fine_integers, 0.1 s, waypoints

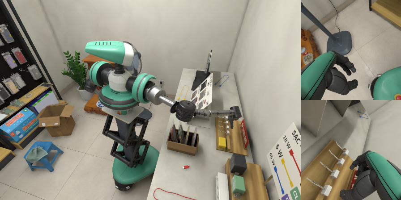R 293 -749 969, 6 -24 -97, 96 28 -1, 40, tips 15 6 124, 15 78 125, 6 44 75, -10 40 66, -21 39 60. L 225 275 557, -23 -22 -95, -94 -18 28, 17, tips 15 -31 124, 24 -62 125, 6 -62 125, -10 -40 66, -21 -39 60. Base. Camera -639 -707 1828, 63 45 -63, 55 -84 -5
29281,-74870,96908,17615,23454,-2358,4041,1495,551,12431,1477,7795,12545,610,4390,7472,-994,3997,6617,-2112,3869,5994,22463,27526,55680,21887,-17668,-593,1678,1489,-3069,12444,2376,-6246,12542,627,-6247,12515,-980,-4049,6589,-2113,-3892,5963,0,0,0

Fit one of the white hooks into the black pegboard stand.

34161,-74741,96469,17690,23554,-2251,2420,1501,1965,12451,1490,7144,12547,611,4391,7464,-982,4025,6581,-2130,3910,6093,22513,27463,55708,21900,-17614,-551,1718,1406,-2997,12347,2378,-6249,12540,622,-6172,12491,-988,-4072,6477,-2088,-3885,5967,2,3,12
